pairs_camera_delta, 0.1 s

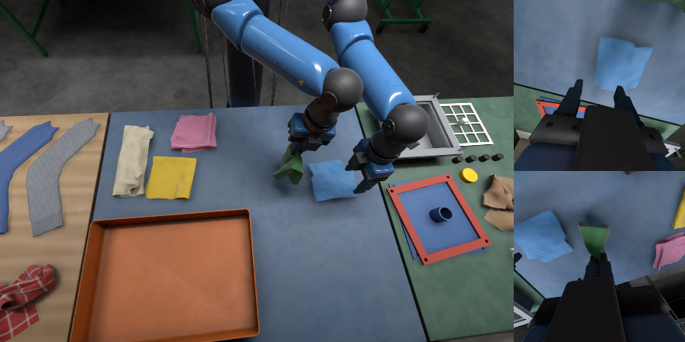R 105 -58 611, -19 38 91, -98 -8 -17, 6. L 270 20 630, -4 48 87, -13 -87 47, 60. Base. Camera 704, 6 -39 -92

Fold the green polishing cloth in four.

R: position x=+0 y=+0 z=+0 grip=-6 | L: position x=+0 y=+0 z=+0 | base forward=+0 left=+0 turn_left=+0.0
